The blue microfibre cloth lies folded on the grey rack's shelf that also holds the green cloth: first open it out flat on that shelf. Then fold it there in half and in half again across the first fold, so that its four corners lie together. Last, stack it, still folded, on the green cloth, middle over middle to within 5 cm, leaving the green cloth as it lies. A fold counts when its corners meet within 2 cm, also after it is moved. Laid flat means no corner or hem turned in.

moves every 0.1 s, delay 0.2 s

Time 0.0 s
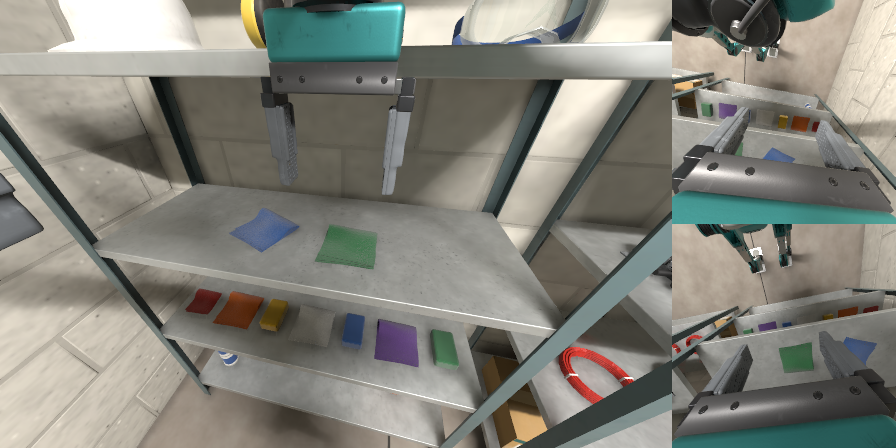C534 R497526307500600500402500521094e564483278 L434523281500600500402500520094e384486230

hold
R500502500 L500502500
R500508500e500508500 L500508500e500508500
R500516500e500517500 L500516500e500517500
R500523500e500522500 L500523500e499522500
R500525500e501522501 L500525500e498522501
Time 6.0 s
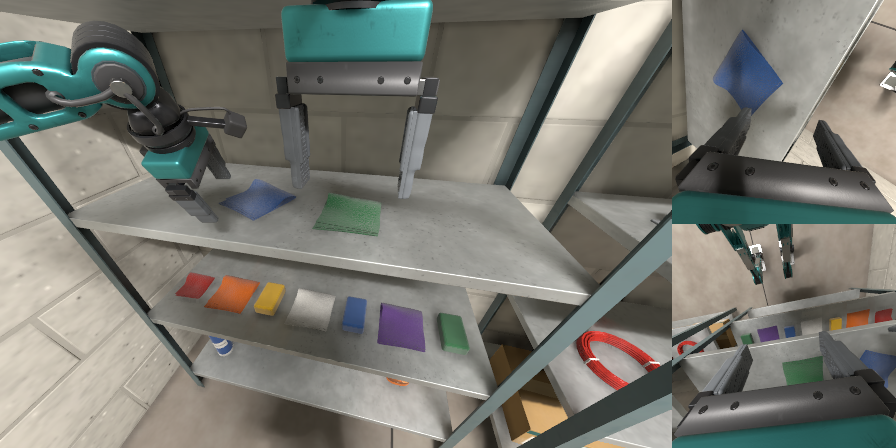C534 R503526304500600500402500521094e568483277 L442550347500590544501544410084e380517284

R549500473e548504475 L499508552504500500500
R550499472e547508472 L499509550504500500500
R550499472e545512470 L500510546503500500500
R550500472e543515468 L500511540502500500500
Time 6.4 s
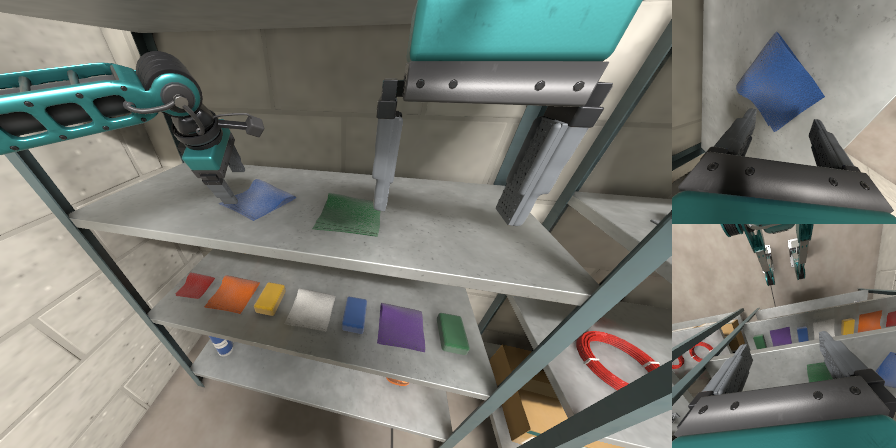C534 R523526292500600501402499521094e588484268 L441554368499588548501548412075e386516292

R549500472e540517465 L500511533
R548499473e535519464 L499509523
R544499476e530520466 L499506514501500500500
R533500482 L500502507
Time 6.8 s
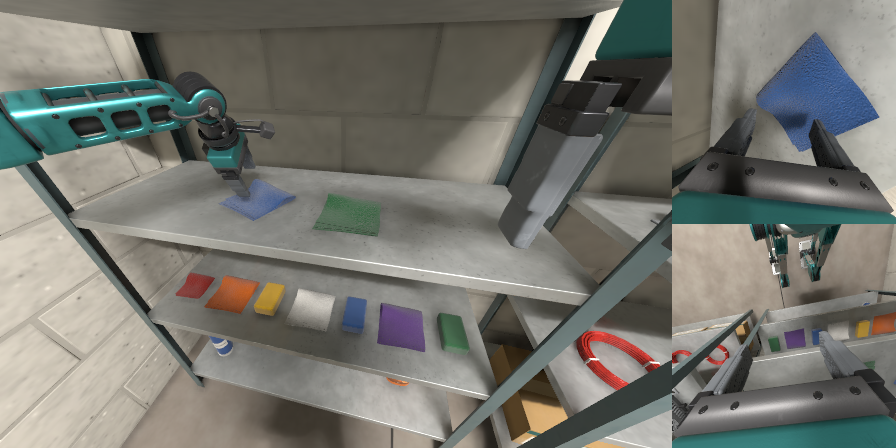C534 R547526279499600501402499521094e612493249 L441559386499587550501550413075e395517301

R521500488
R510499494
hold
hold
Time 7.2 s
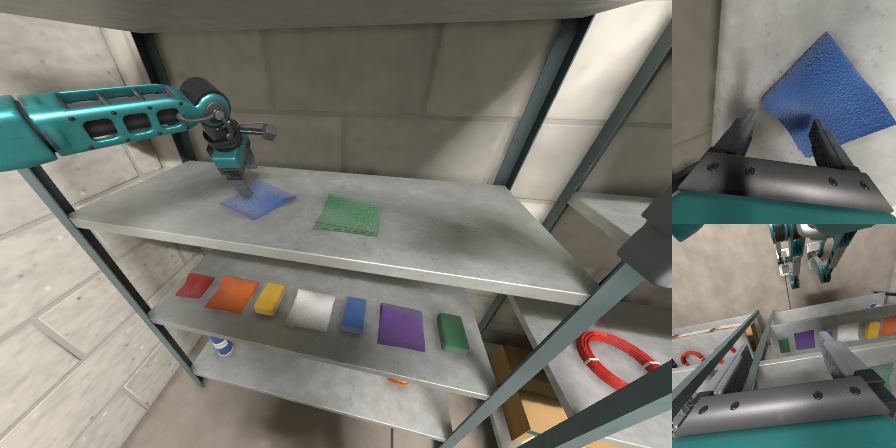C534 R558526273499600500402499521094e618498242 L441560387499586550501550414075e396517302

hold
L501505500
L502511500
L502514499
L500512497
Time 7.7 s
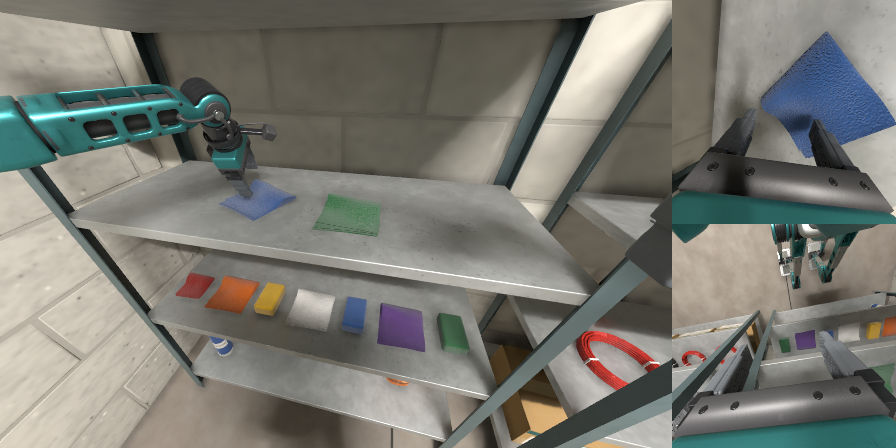C534 R558526273500600500402500521094e618498241 L441561387499586550501550414075e396518302

L496507489500496500500
L492505479499492500500
L488505468499487500500
L485505459499483500500
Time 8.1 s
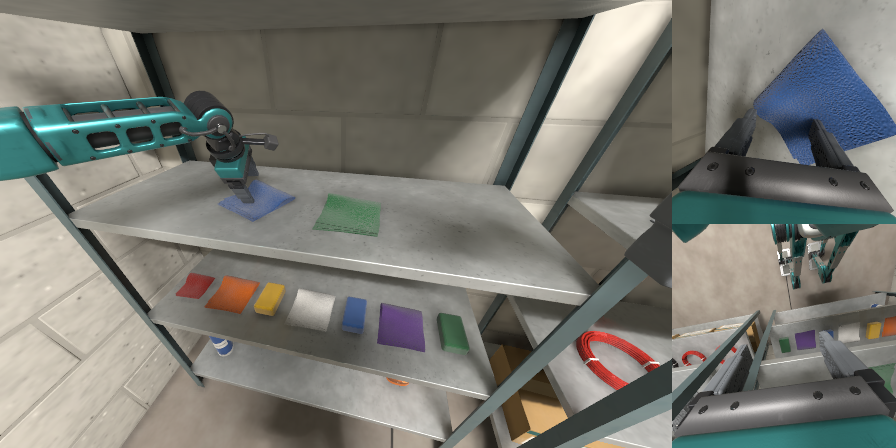C534 R558526273500600500402500521094e618498241 L441565384497586551505551414074e393519300

L483506455498481500500
L483506456498482500500e484500482
L486505463499485500500
L490505473499489500500
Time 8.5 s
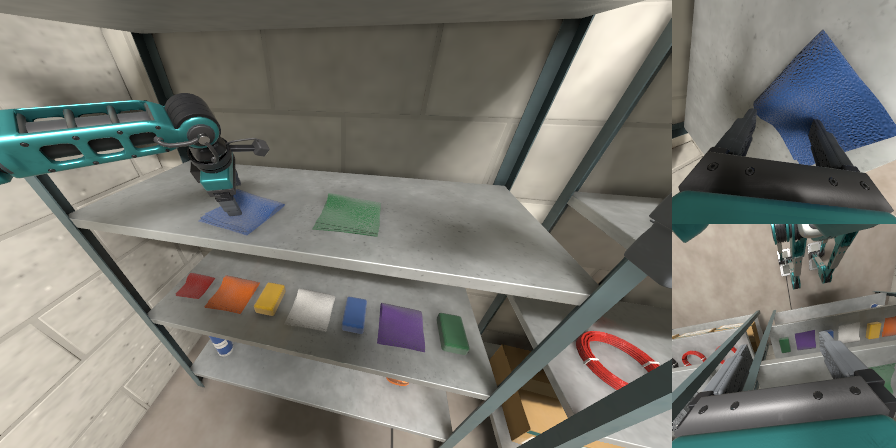C534 R558526273500600500402500521094e618499241 L435565367485587548526550417074e385520292

R500500501 L494505486
L497505495
hold
hold
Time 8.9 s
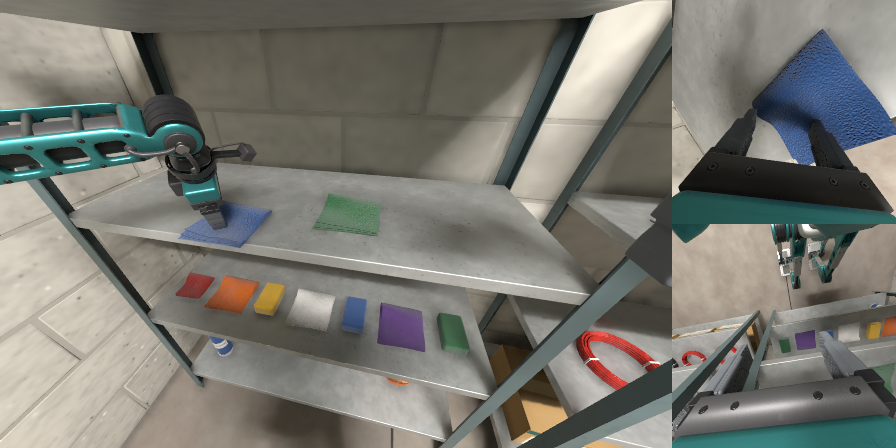C534 R558526273500600500402500521094e618498241 L431565357480587545536550421074e383520289

L499499499
L499493500499500500500
L499486502497503500500
L499483504494507500500
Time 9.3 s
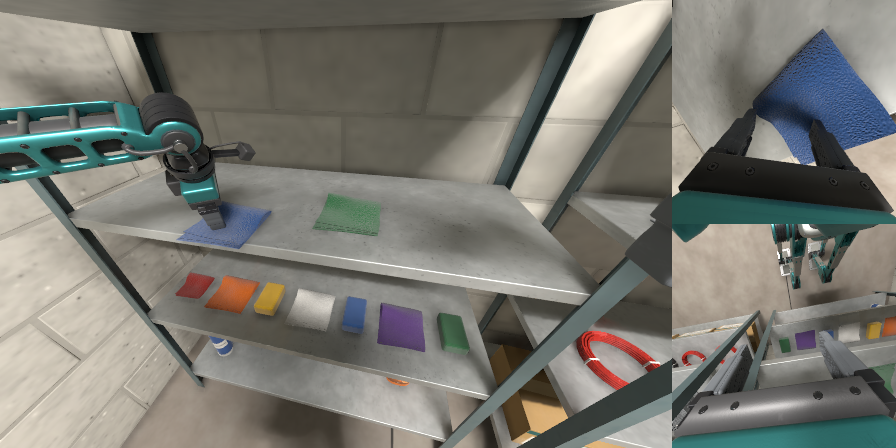C534 R558526273500600500402500521094e618498241 L431564357480587544537549421075e383519289

L497489507489514499500
L494497510484520498500
L493501511482522498500
L494501510481523498500
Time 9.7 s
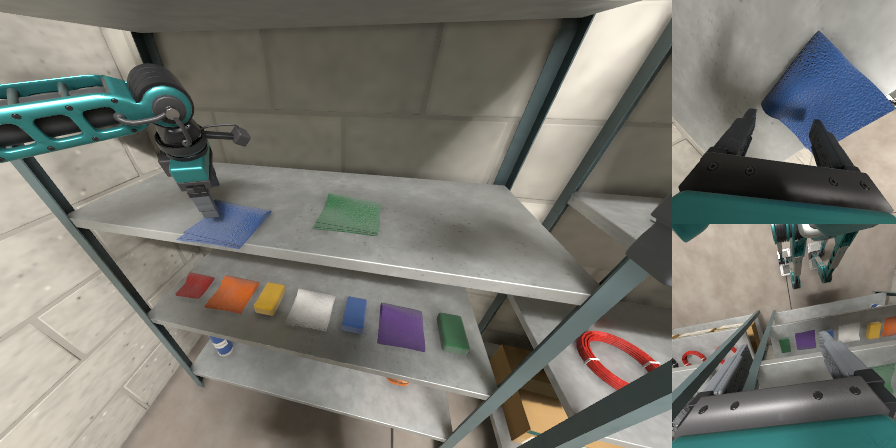C534 R558526273500600500402500521094e618498241 L429559360489594532520534408075e384518290

L493501509482523498500
L493502509483522499500
L495507507488516499500
L497512505493509499500
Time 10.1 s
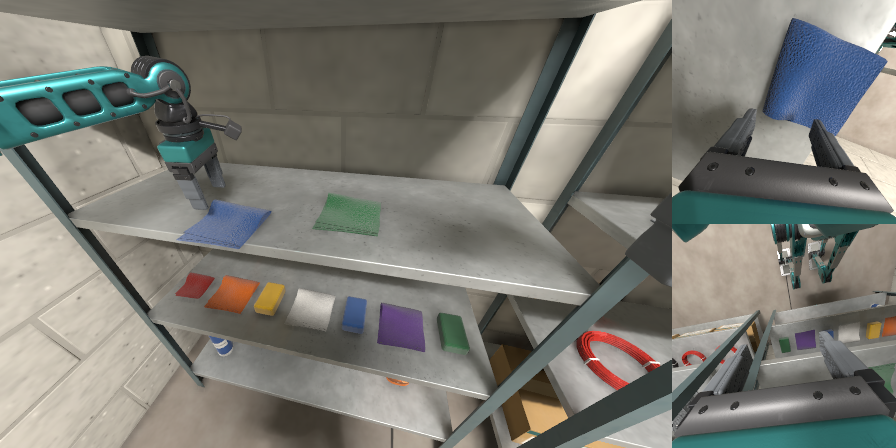C534 R558526273500600500402500521094e618498241 L427559364498599510491510401075e389517295

L497515503497504500500
L499517502
L501515501
L500511500
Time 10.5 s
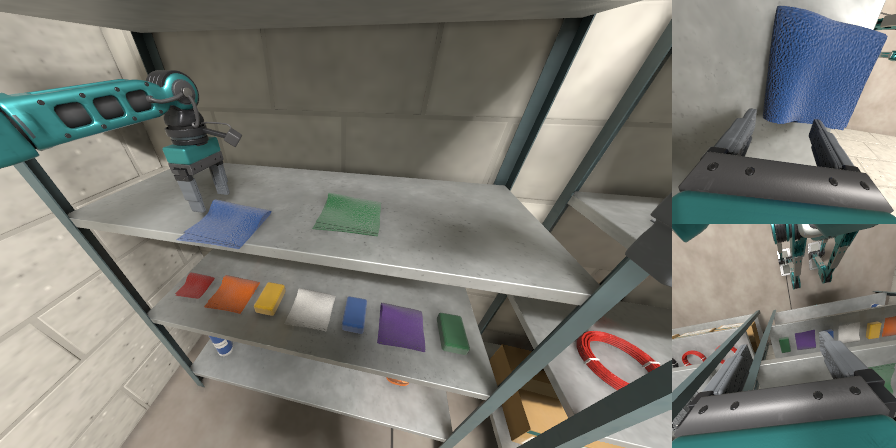C534 R558526273500600500402500521094e618498241 L426566366500600500479500402075e394519300

L500505500e500498500
hold
hold
hold
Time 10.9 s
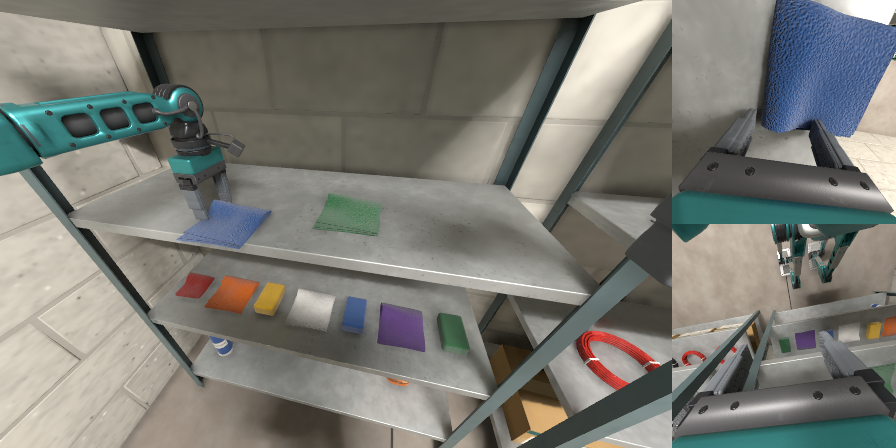C534 R558526273500600500402500521094e618498241 L426569366500600500479500402075e393519300

L500500500500500500460
L500500500500500500460
L500500500500500500460
L500500500500500500460
L500500500500500500460
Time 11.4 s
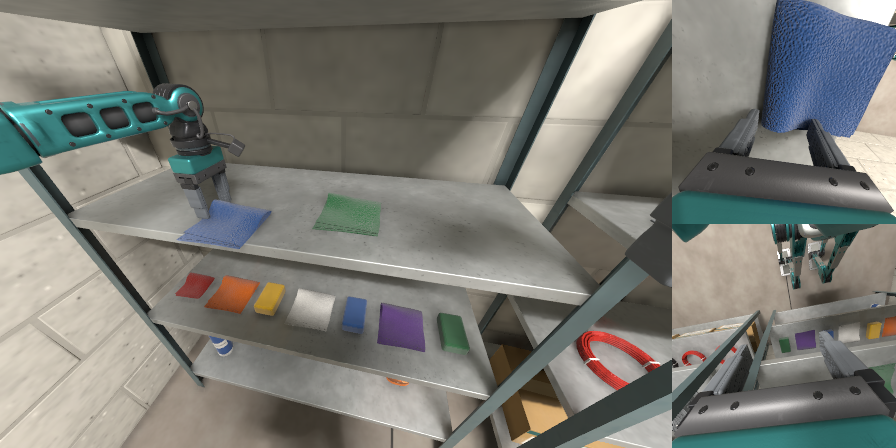C534 R558526273500600500402500521094e618498241 L426569366500600500479500402064e393519300

L500500500500500500460
L500500500500500500490
L500500500500500500490
L500500500500500500491
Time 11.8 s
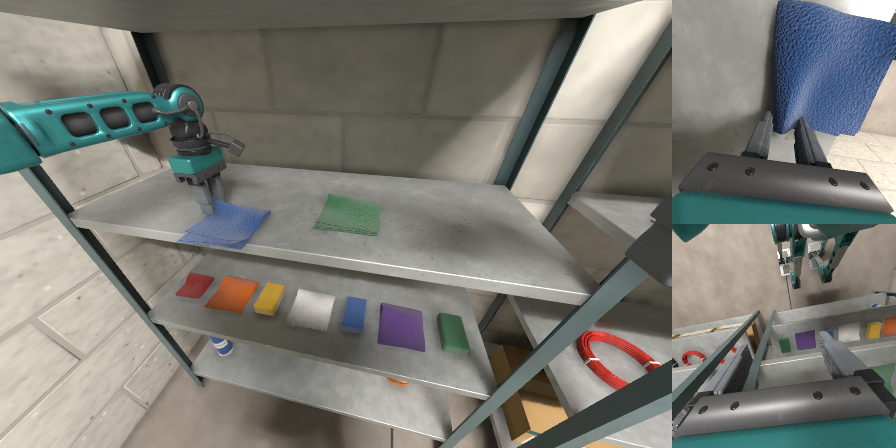C534 R558526273500600500402500521094e618498241 L426569366500600500479500402023e393519300

L500500500500500500494
L500500500500500500495
hold
hold
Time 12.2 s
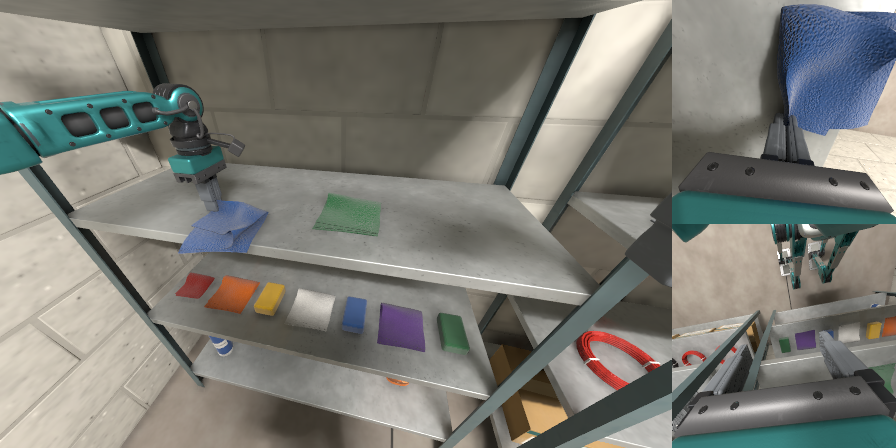C534 R558526273500600500402500521094e618498241 L426569366500600500479500402003e393519300

hold
hold
hold
hold
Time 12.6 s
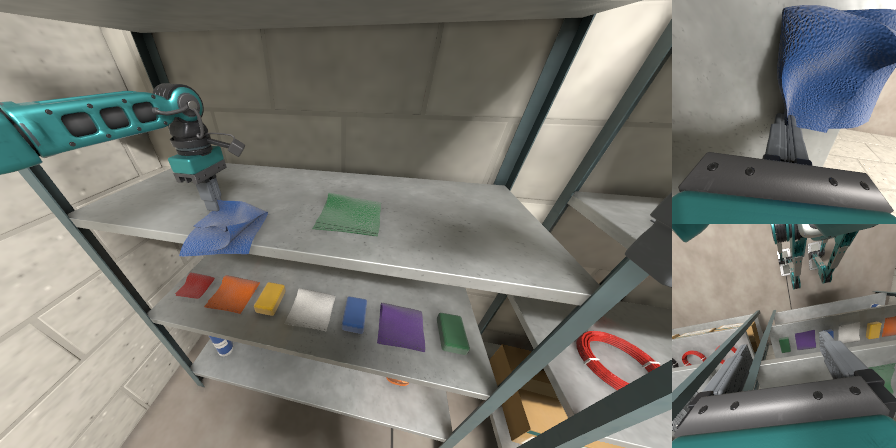C534 R558526273500600500402500521094e618498241 L426569366500600500479500402003e393519300

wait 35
L499495497500500501500
L498488494501500502500
L498478490501500504500
L497471485501499506500
L493467479502499509500
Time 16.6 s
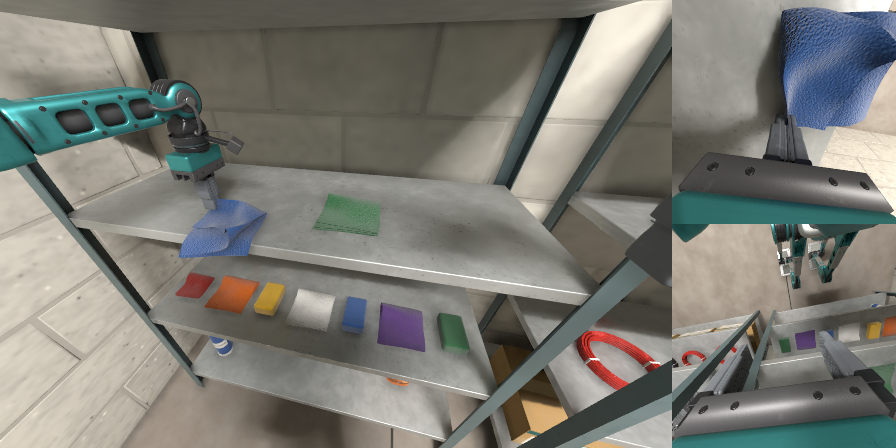C534 R558526273500600500402500521094e618498241 L425566365498600501479500402003e393518299

L490465473503500513500
L486465466504500520500e492481484
L483468461505500524500e492477481
L481475459505501524500e491481479
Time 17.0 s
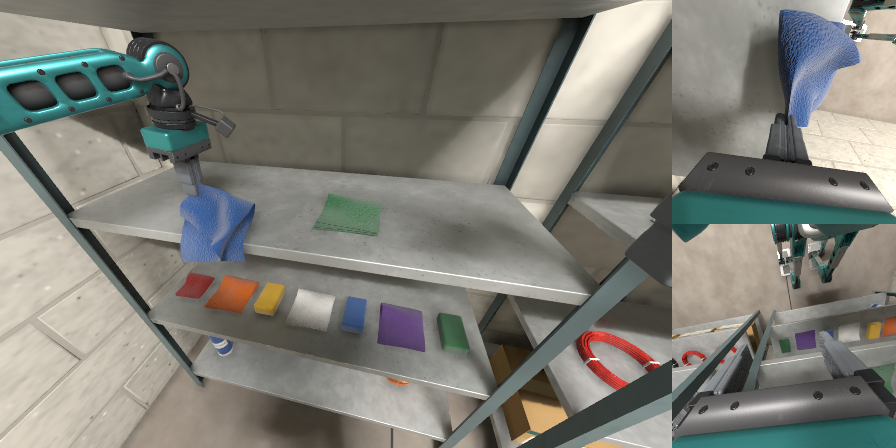C534 R558526273500600500402500521094e618498241 L423552356484599504479501402003e390513295

L480483459504502523500e491479475
L479493459504503521500e490478470
L480499459504504518500e489482468
L485503469503505514500e492489476
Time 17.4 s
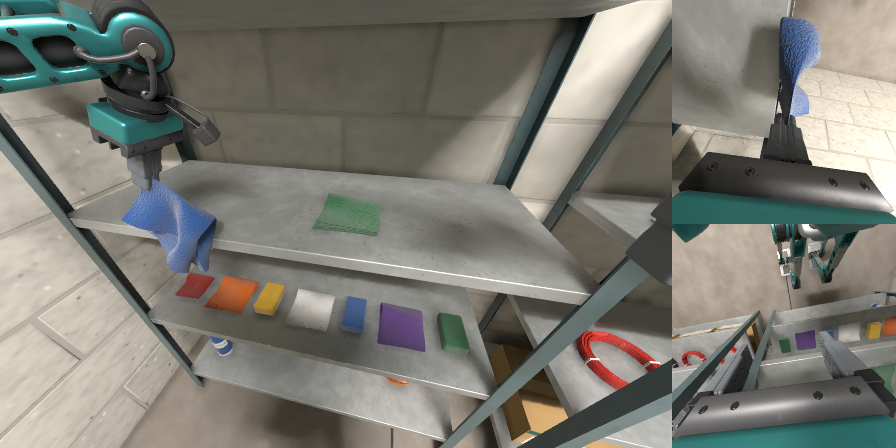C534 R558526273500600500402500521094e618498241 L414540336448584514477501403003e384501281

L491503483501505510500e496493487
L502501504500506506500e503495502
L511498523500508503500e510497515
L518498537500510501500
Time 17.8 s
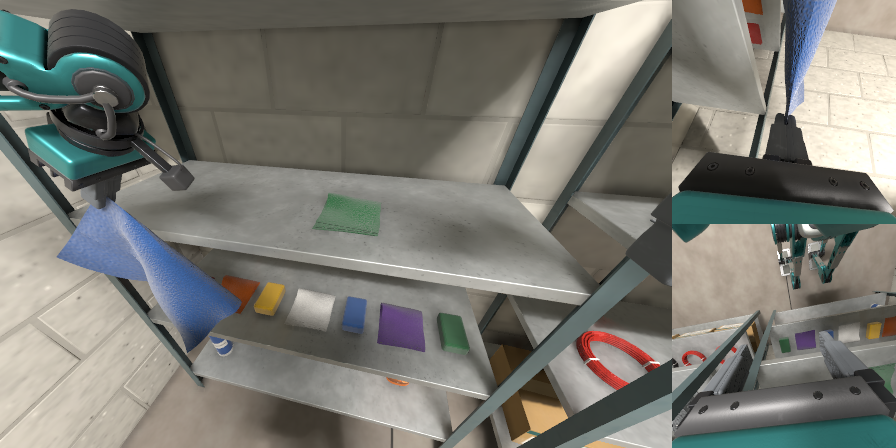C534 R558526273500600500402500521094e618498241 L408541325434572522469501405003e383498275

L522498544500512500500
L525498545500514500500
L527500543501517500500
L531503541501523500500
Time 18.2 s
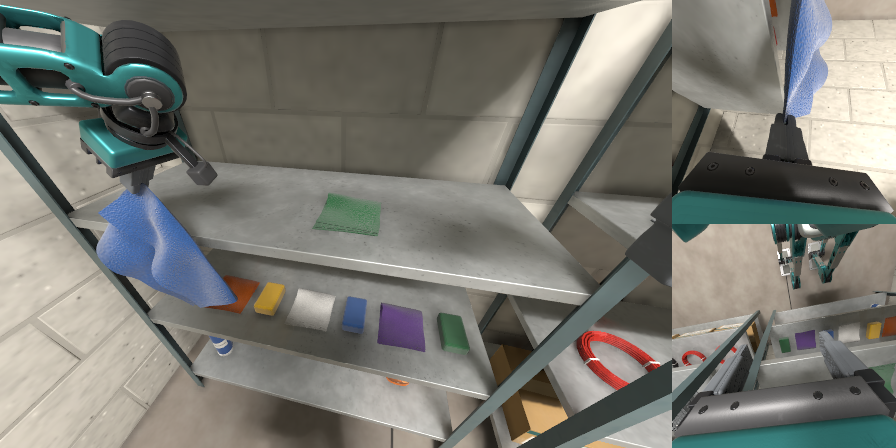C534 R558526273500600500402500521094e618498241 L415540339437571531456500410003e389495282

L536506538500528500500e508506514
L539508536500531500500e502515514
L540510534501533500500e500518513
L540512533501533499500
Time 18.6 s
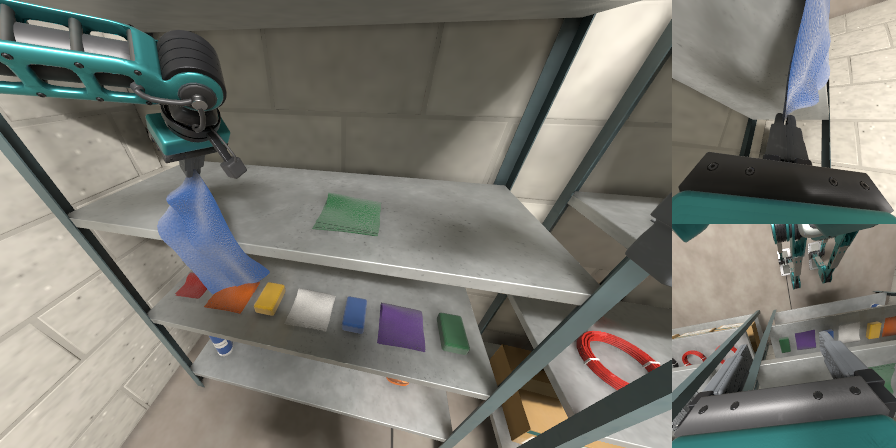C534 R558526273500600500402500521094e618498241 L429541357449571549430499429003e395495290

L540515532500533499500
L538518532500532500500
L535521532501530500500
L529521532501525499500
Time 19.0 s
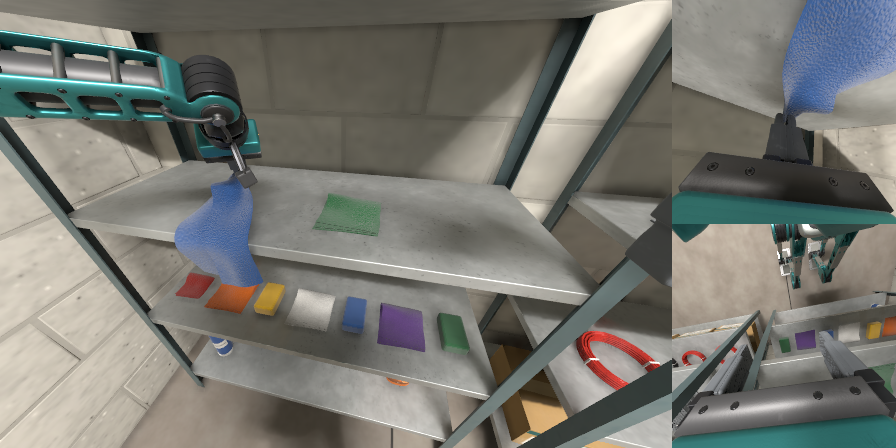C534 R558526273500600500402500521094e618498241 L446547372479571567404500470003e396501295

L523520532500519499500
L517519532500514500500
L513517530501511500500
L508513523501508499500
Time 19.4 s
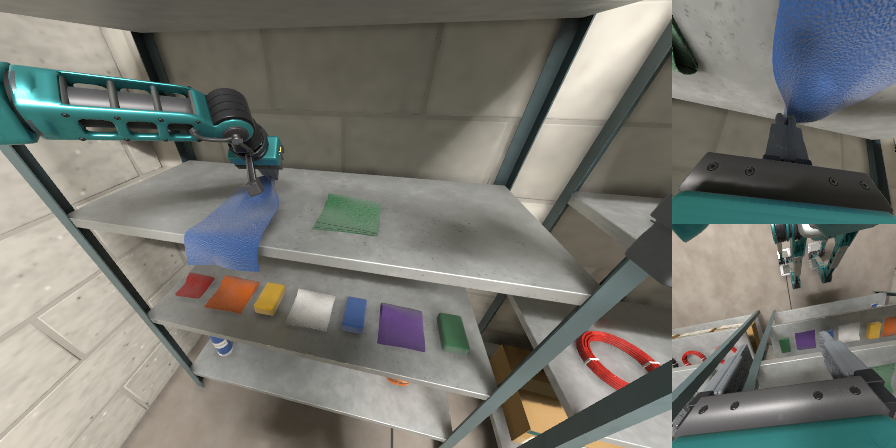C534 R558526273500600500402500521094e618498241 L460557388506571570400500509003e402508303

L505508515500505500500
L503504508500503500500
hold
hold
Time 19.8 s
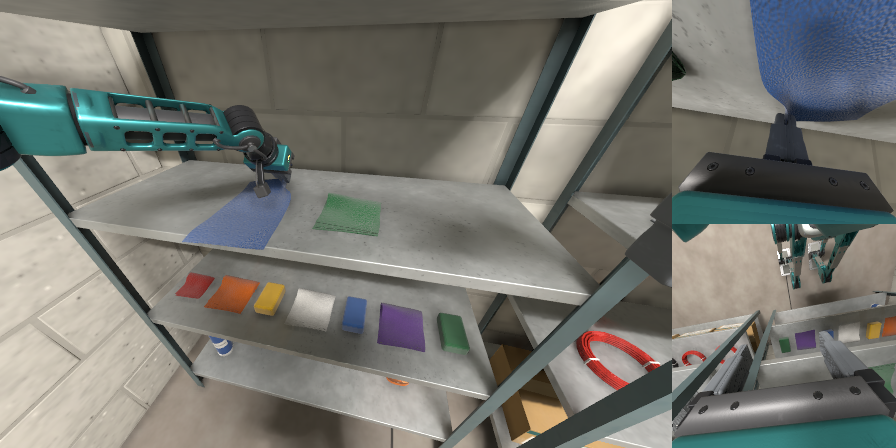C534 R558526273500600500402500521094e618498241 L464562397514571569402499520003e406511307

hold
hold
hold
hold
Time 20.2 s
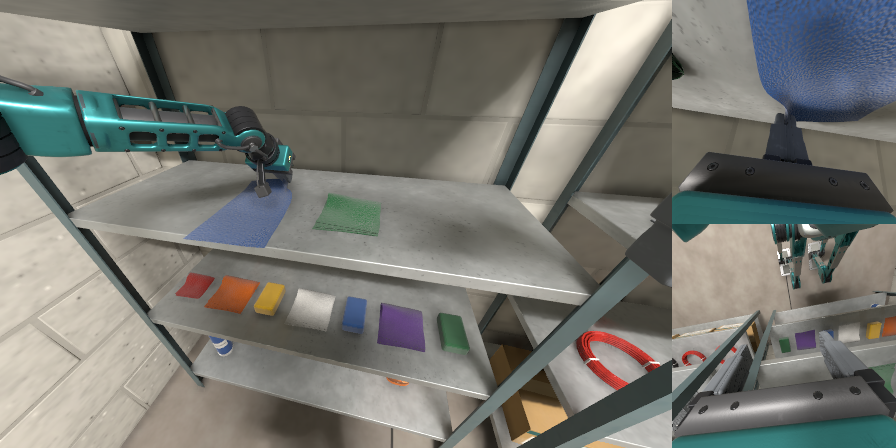C534 R558526273500600500402500521094e618498241 L464562397514571569402500520003e405511307

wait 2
L500500500500500500540
L500500500500500500540
L500499500500500500540
L500499500500500500540
L500500500500500500540
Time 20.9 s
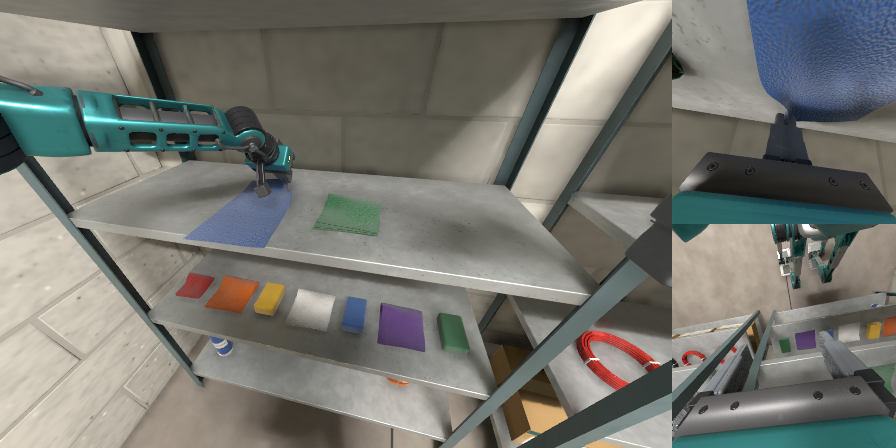C534 R558526273500600500402500521094e618498241 L464562397514571569402500520004e405511307

L500500500500500500540
L500500500500500500540
L500500500500500500540
L500500500500500500540
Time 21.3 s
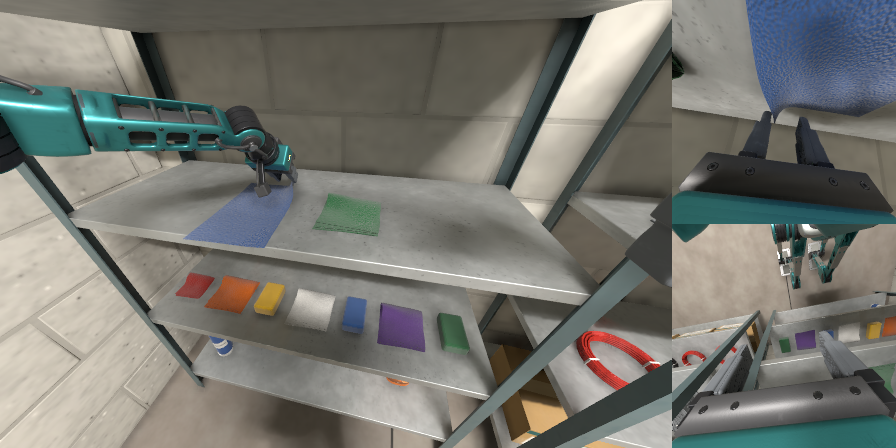C534 R558526273500600500402500521094e618498241 L464562397514571569402500520040e405511307

L500500500500500500536
hold
hold
hold
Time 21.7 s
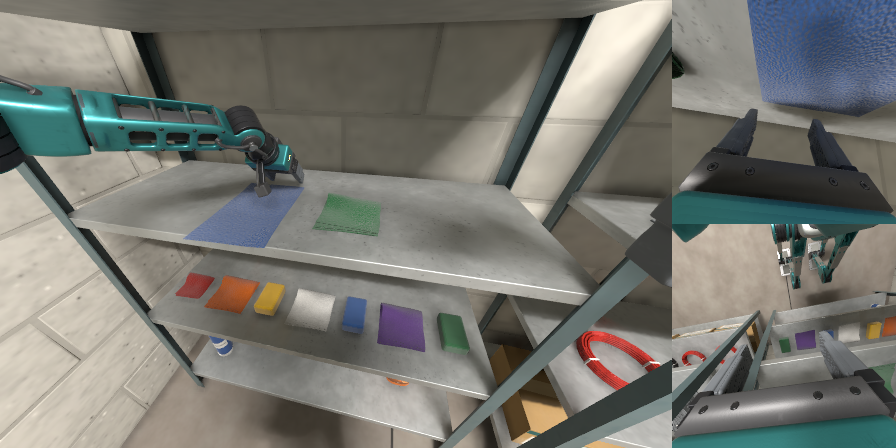C534 R558526273500600500402500521094e618498241 L464562397514571569402500520076e405511307

hold
hold
L499499499
L497498497499498500500e500495498
L492495492497493500500
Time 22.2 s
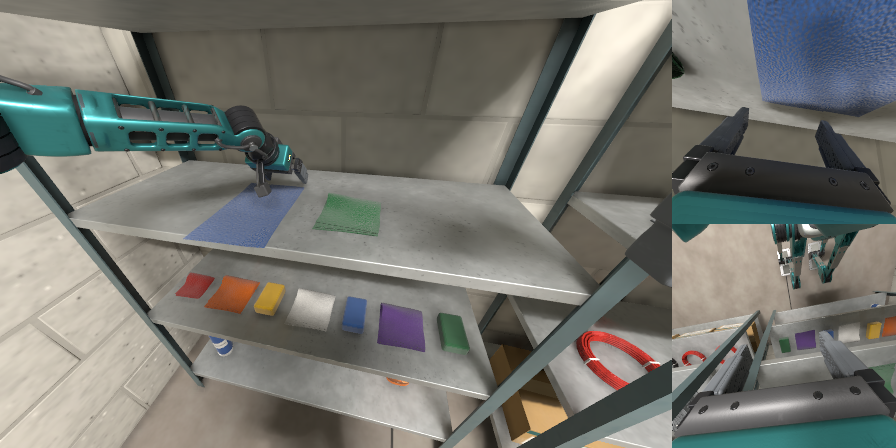C534 R558526273500600500402500521094e618498241 L464562397514571569402500520094e405511306

L487491486495488500500
L480489479492481500500
L475487474489476499500
L475489473488475498500
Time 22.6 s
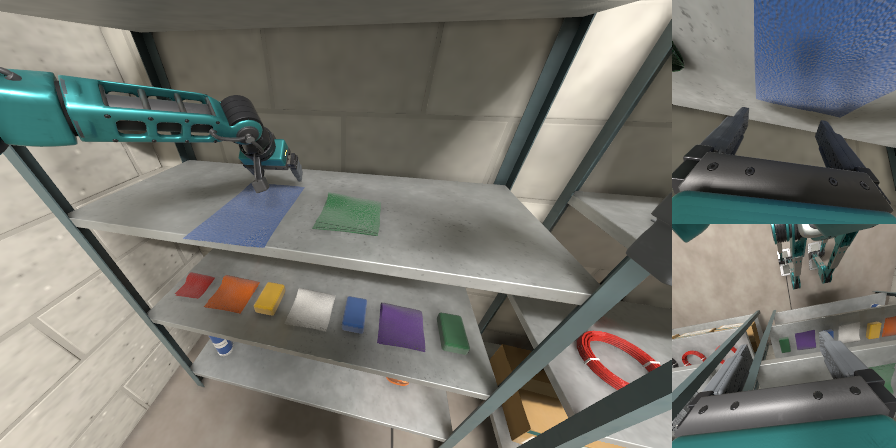C534 R558526273500600500402500521094e618498241 L458558391502576565400501502094e404507304

L476493476488474496500
L479498480489474493500
L481502483489474491500
L482504485489475490500e499498499
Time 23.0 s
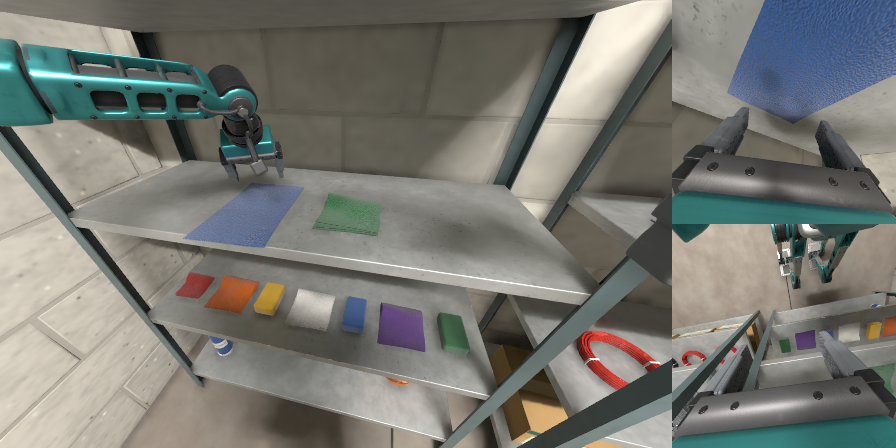C534 R558526273500600500402500521094e618498241 L447555380485586548407505463094e403503302

L483505486489475490500
L484504487490475490500
L484504486490475490500
L484504486490475490500
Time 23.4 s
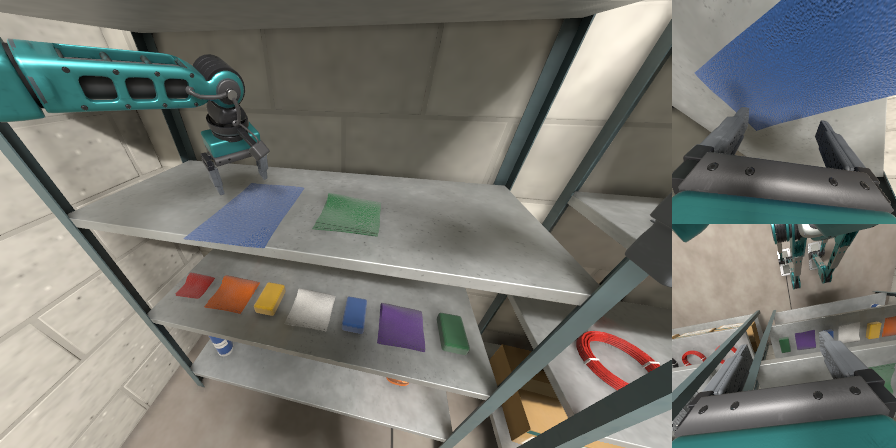C534 R558526273500600500402500521094e618498241 L441557375484594530426509433094e403503302

L485504486490475490500
L486504487490476490500
L487503489491478491500
L491502492494484494500
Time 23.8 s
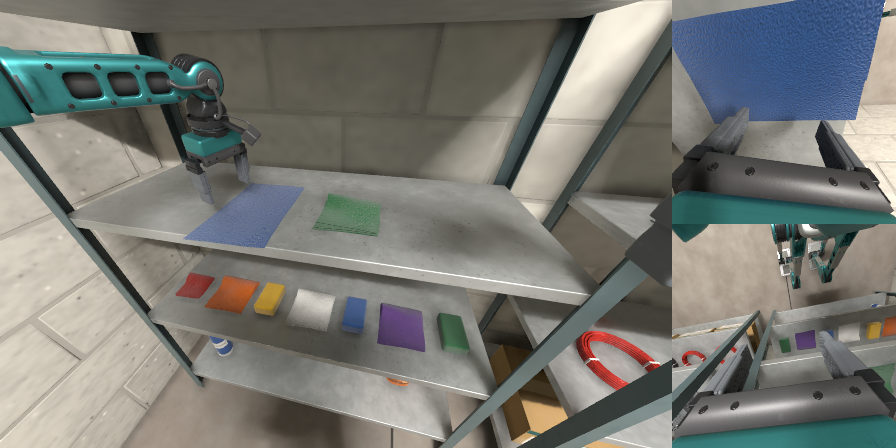C534 R558526273500600500402500521094e618498241 L434559368492599510459506409094e400506300

L494501494496490496500
hold
hold
L500501501500500500500
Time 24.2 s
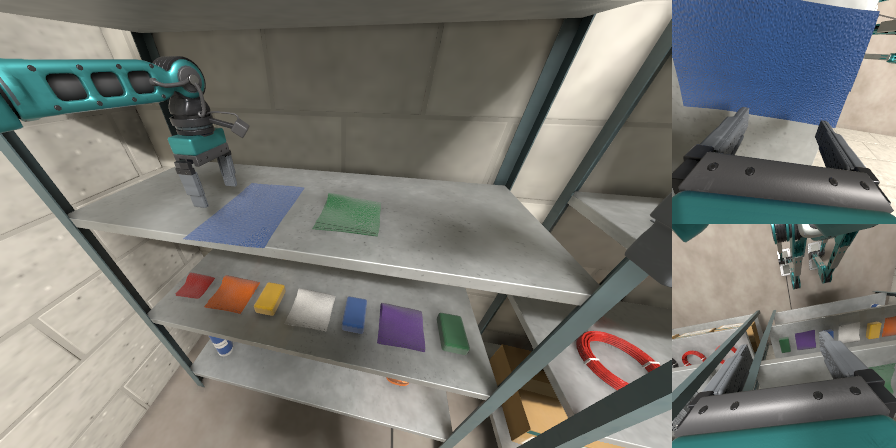C534 R558526273500600500402500521094e618498241 L430559365500600500480500402094e397508299

L502506506
L503512513500499500500
L505517518500498500500
L506521519500498500500e517505514
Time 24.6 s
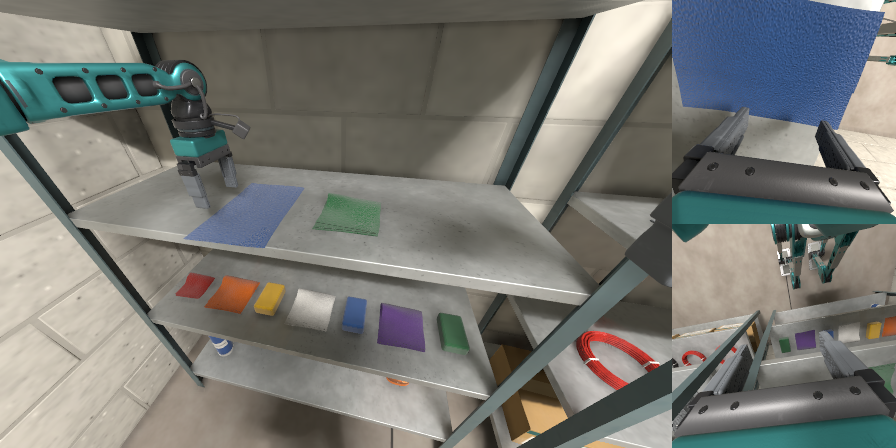C534 R558526273500600500402500521094e618498241 L431561367500600500480500402094e398508300

L504520513
L501516505
L499511501501502500500
L498507499500505500500
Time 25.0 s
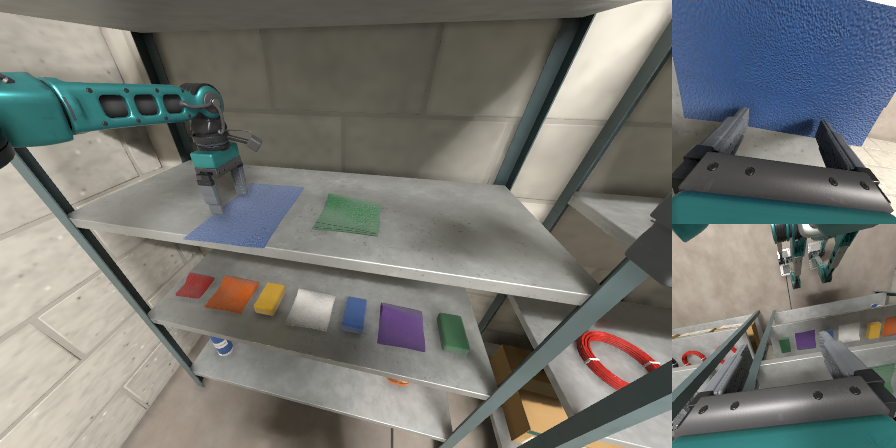C534 R558526273500600500402500521094e618498241 L432570373500600500482500402094e404512306

L497503497500514500500
L495502496500524500500
L494502496500529500500
L494502495500531501500
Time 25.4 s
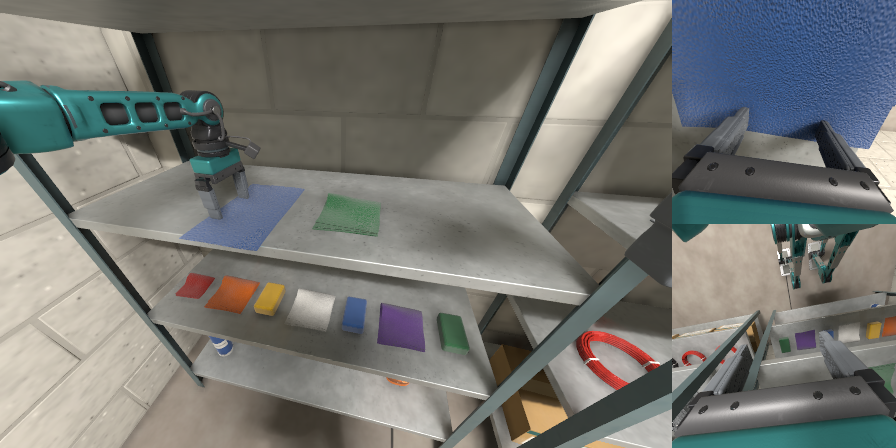C534 R558526273500600500402500521094e618498241 L431572372500600500462500407094e402513305

R500500500 L494502493500532501500
L493502490500532500500
L492502488500532500500e488500491
L492502487500532500500
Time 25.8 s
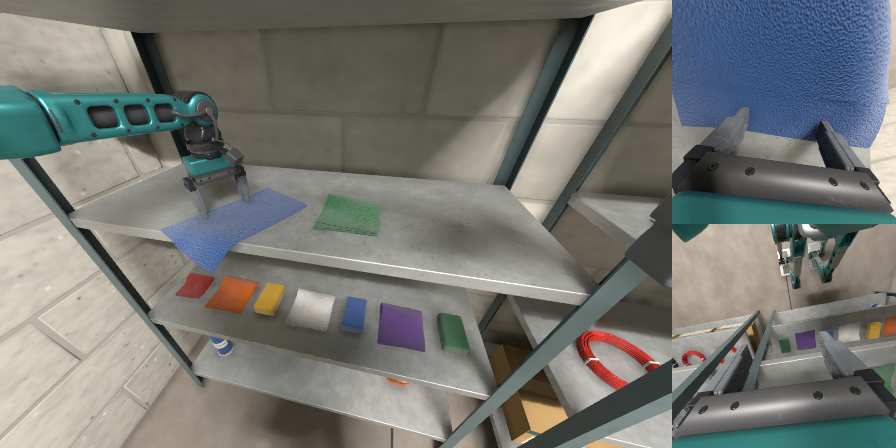C534 R558526273500600500402500521094e618498241 L429572370500600501428500431094e399514303

L493502482499533500500
L492502477499533500500
L492502471500532500500
L492503467500531500500
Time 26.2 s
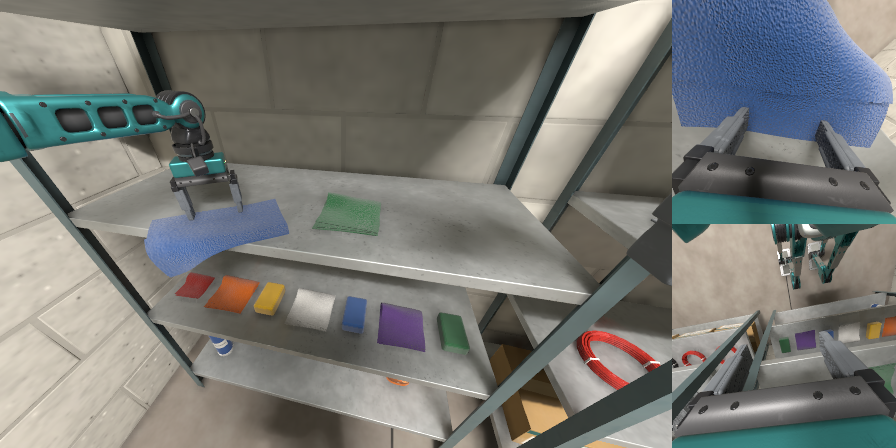C534 R558526273500600500402500521094e618498241 L426571362500600500402500479094e391514297

L493503469499528500500
L494503475499524501500
L497503489500515500500e493501491
L500502504501505500500
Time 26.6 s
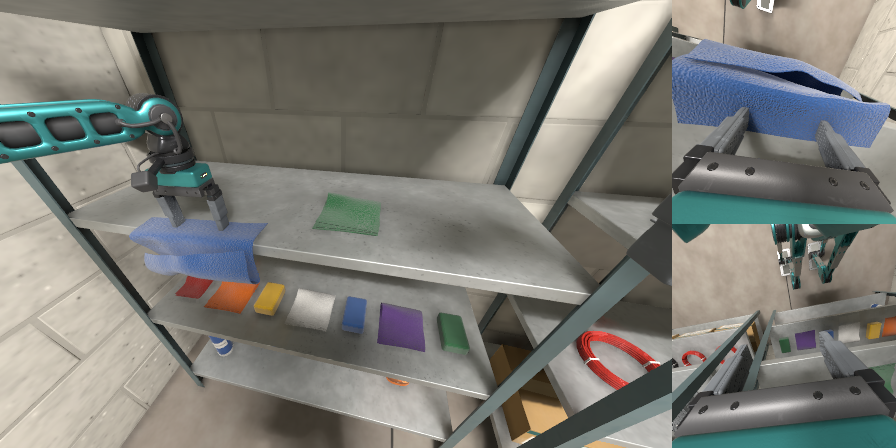C534 R558526273500600500402500521094e618498241 L423571351500600501401500516094e384517290

L504502522502500500500
L507502536504498499500
L509502543507497499500
L510501547509497498500
